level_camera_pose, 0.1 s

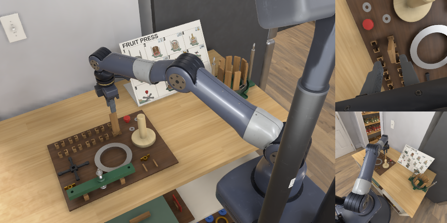R -259 871 972, -1 100 1, 47 1 -88, 32. Base. Camera 1041, -3 68 73, 100 4 0
R435718493499600501547501412032 B500500500

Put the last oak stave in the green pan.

R436721493499600501547501412024
